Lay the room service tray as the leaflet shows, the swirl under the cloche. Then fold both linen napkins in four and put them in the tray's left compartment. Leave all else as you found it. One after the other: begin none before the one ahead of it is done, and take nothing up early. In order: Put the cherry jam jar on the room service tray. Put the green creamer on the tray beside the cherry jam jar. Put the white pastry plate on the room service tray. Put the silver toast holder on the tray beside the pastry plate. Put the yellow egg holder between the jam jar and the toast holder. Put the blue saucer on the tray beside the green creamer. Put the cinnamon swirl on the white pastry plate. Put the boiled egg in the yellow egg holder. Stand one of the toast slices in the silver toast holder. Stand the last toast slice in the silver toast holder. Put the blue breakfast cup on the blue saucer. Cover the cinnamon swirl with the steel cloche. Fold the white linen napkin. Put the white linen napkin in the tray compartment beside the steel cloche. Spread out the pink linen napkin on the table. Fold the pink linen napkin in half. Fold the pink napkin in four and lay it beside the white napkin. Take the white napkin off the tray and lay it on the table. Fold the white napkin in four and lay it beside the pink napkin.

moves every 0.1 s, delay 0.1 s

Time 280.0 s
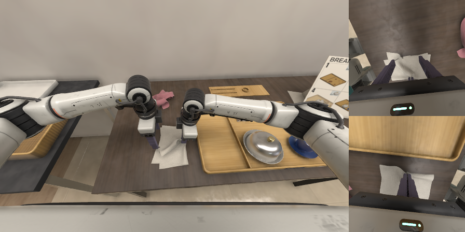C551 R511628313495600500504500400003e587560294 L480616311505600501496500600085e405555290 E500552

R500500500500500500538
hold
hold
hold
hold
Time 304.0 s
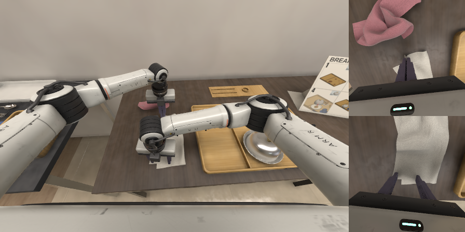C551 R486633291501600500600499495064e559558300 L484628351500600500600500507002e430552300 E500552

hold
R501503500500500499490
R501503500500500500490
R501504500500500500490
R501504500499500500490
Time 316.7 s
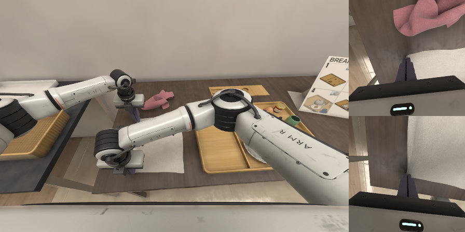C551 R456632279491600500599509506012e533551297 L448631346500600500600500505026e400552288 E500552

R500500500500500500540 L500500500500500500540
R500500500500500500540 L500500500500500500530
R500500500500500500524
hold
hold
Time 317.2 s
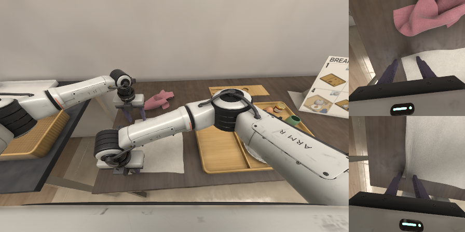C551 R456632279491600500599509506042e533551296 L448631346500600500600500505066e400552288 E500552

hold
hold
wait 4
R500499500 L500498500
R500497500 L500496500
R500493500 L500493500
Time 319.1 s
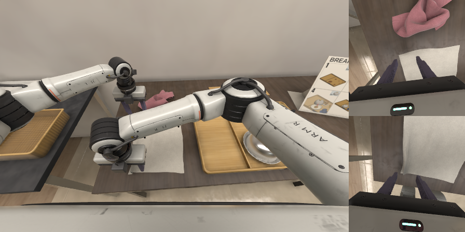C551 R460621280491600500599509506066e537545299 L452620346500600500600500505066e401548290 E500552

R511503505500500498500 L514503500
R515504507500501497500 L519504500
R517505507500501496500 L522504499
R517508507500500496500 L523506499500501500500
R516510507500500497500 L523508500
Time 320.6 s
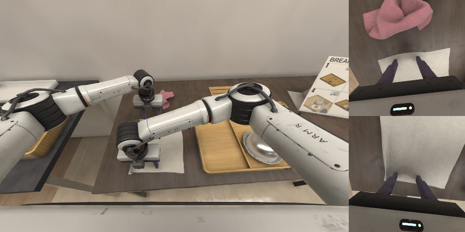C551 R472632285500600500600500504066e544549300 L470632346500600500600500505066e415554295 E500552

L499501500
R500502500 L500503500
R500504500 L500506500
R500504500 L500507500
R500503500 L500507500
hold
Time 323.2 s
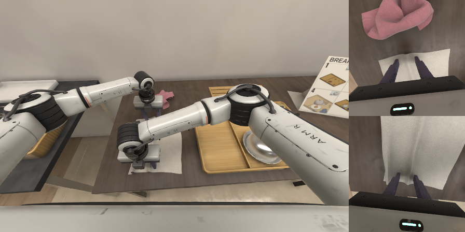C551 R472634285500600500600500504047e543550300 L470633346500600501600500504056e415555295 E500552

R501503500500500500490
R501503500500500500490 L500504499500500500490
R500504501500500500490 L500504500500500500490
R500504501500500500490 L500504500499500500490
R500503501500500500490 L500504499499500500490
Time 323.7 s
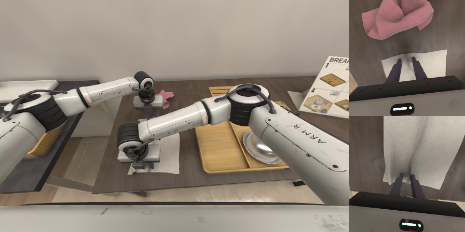C551 R472634285500600500600500504019e543550300 L470633346500600501600500505037e416555295 E500552

R501503500500500500491 L500504499500500500490
R501503500500500500491
R500504500500500500495 L499504499499500500490
R500503500500500500495 L499504499499500500490
L499504499499500500490
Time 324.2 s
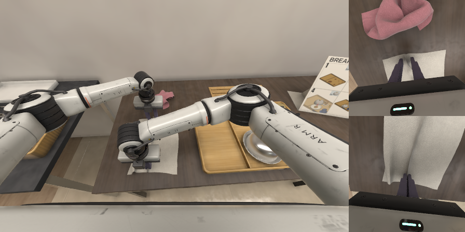C551 R472634285500600500600500505002e544550300 L470633346500600500600500505027e415555295 E500552

hold
L499505499
L500505499500501500491
L500504499500501500491
R500504501
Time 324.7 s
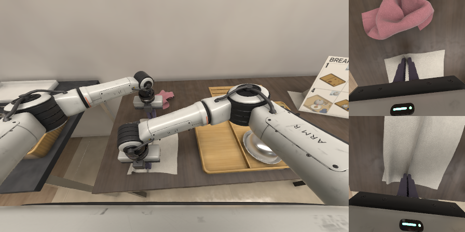C551 R472634285500600500600500505002e544550300 L470633346500600501600500504009e415555295 E500552

hold
L500505499499500500495
R500503500
hold
hold
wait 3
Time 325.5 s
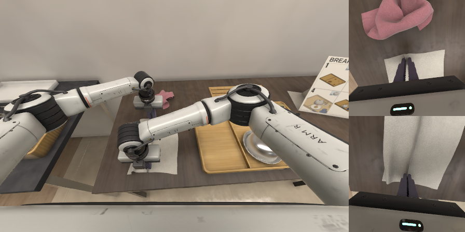C551 R472634285500600500600500505002e544550300 L470633346500600500600500504009e415555295 E500552

R499504501
L499504499
R500503500
L499505499
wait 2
R500504500
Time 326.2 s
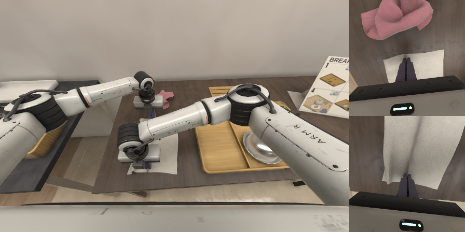C551 R472634285500600500600500505002e544550300 L470633346500600500600500504002e415555295 E500552

hold
hold
hold
L499506499
R500503500
L499505499
hold
R500504500
hold
hold
hold
R500503500
hold
hold
R500504500
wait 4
R501498500 L500500499
R502492500 L501494499
R503485500 L502486499500499500500
R504481500 L504480499
R505479500 L504478499
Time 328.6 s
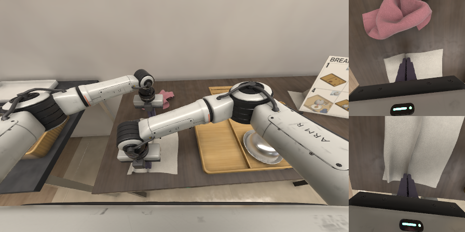C551 R473629285500600500600500505002e545547301 L471629346500600500600500505002e415553296 E500552

R505478500 L504477499499500500500
R504477499499499499500 L503477500
R503476499 L503476499
R501477499 L501477499
R500477499500500500500 L500477499500499500500
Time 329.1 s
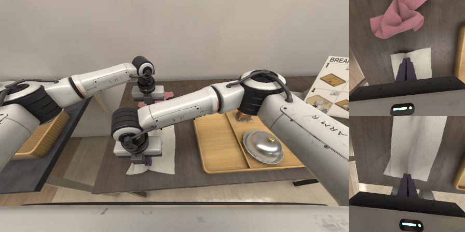C551 R475616285500600500600500505002e547541302 L473616345500600500600500505002e415547297 E500552

R499477499 L499477498
R499478498 L498477499
R498480498 L497480499
R498482498 L498482499
R498484499 L499484499
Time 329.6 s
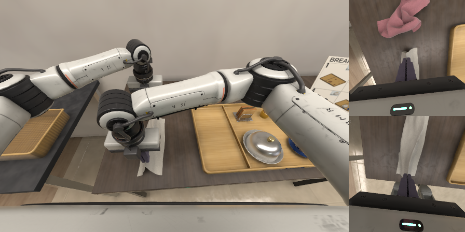C551 R475604284500600500600500505002e547535303 L472604344500600500600500506002e413542297 E500552

R499486499 L499486499
R499489499 L499489499
R499492499 L499492499
R499496500 L499495500
hold
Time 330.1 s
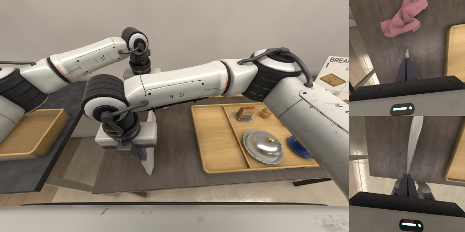C551 R474598283500600500600500505002e546532303 L471598344500600500600500506002e413539297 E500552

R500500500 L500500500
hold
hold
hold
hold
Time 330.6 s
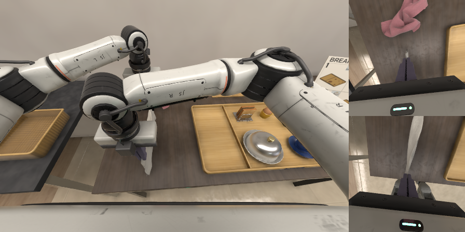C551 R474598283500600500600500505002e546532303 L471598344500600500600500506002e413539297 E500552

hold
hold
hold
hold
hold
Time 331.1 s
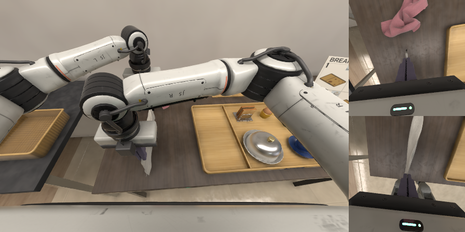C551 R474598283500600500600500505002e546532303 L471598344500600500600500506002e413539297 E500552

hold
hold
hold
hold
hold
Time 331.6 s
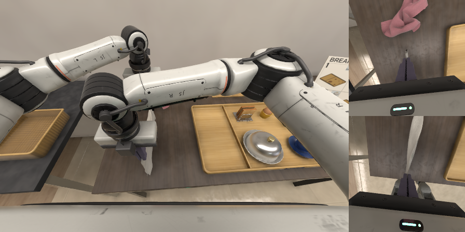C551 R474598283500600500600500505002e546532303 L471598344500600500600500506002e413539297 E500552

hold
R497504500 L497504500
R494508500 L494509500
R491511499 L491512500
R488512499500500501500 L488512499
R486513499500500503500 L486513499
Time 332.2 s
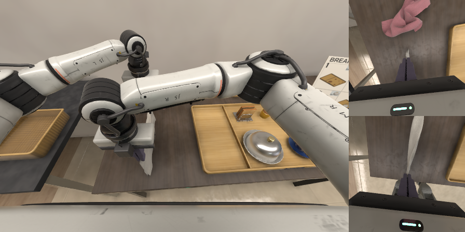C551 R471601283500600500600500505002e543534302 L468601344500600500600500506002e410541296 E500552

R484514500500500504500 L484514499500501501500
R483513499500500504500 L484513499
R483511499500500504500 L483511499
R483509499500499505500 L484509499
R484508500500500505500 L485507500
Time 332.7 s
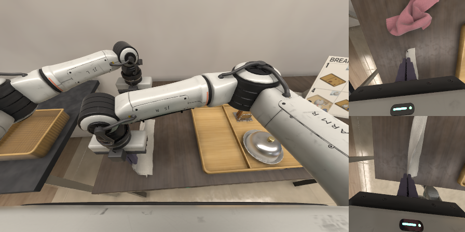C551 R462608283493600499600507505002e539539301 L459608343499600500600501505002e404544292 E500552

R487506500500500504500 L487506500
R488504499500500503500 L488505499
R490503499500500503500 L490503499
R492502499500500503500 L492502500
R496501500
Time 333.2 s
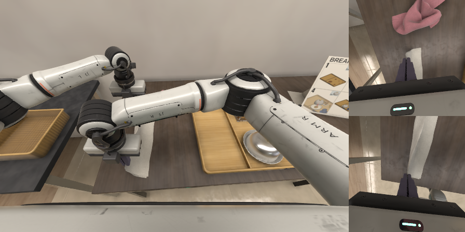C551 R455611282487599499599513506002e537541300 L453611343499600500600501505002e400545290 E500552

L499500500
hold
R500500500
hold
L501499500
R503496500500500499500 L503496500
R507492500500500498500 L507492500
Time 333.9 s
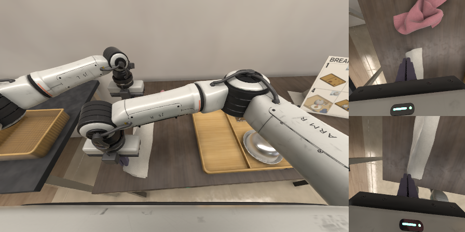C551 R455611282486599499599514506002e537541300 L452611343499600500600501505002e400544290 E500552

R510489501500500498500 L510489500
R511488501500500497500 L512487501500499499500
R513486501500500496500 L513486501
R515486500500500496500 L514485501
R516487500500500496500 L516486501
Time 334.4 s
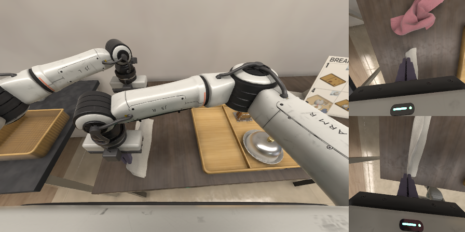C551 R461604283492600499599508506002e540536301 L458604343500600500600500506002e404542293 E500552

R517488501500500496500 L517488501
R516490501500500497500 L516490501
R514492500500500497500 L514492501
R512493501500500497500 L513493500
R511495501500500497500 L511494500501500500500
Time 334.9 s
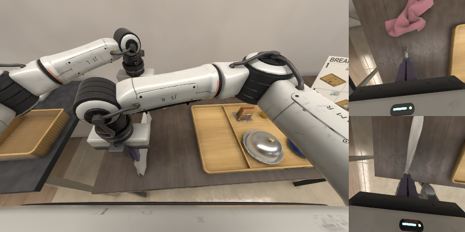C551 R469599283497600500600503506002e544532302 L467598344500600500600500506002e410539296 E500552

R510496500 L509496501
R507497500500500498500 L507497501
L504498500
R501500500
hold
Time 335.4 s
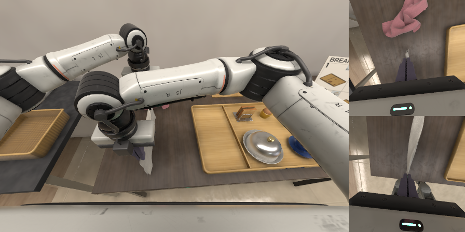C551 R473597283500600500600500506002e545531302 L471596344500600500600500506002e412538297 E500552

hold
hold
hold
hold
hold
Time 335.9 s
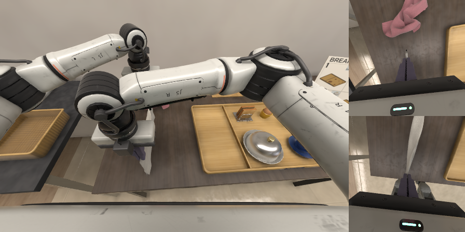C551 R473597283501600500600499506002e545531302 L471596344500600500600500506002e412538297 E500552

hold
hold
hold
hold
hold
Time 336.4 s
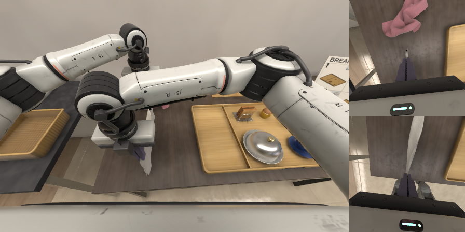C551 R473597283501600500600499506002e545531302 L470596344500600500600500506002e412538297 E500552

R503504500 L503505500
R507508500501500501500 L507509501
R510512501 L510512501
R511514501 L512514501
R513515501 L513516500
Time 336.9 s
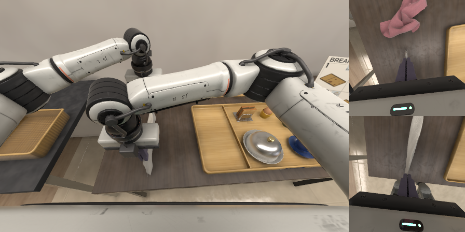C551 R476601284500600501600500506002e549534303 L474601344500600500600500506002e415541298 E500552

R515515501 L514516501
R516515501 L516516501
R516516501 L517515501
R516515501 L516515501
R516515501 L516515501
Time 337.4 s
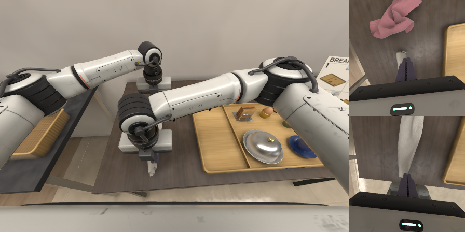C551 R484610284500600501600500506002e557538304 L482609345500600500600500506002e423545300 E500552

R517515501 L517515500
R517515501 L517515500
R516514500 L517515501
R516514501 L516514501500500500500
R517515501 L516514501
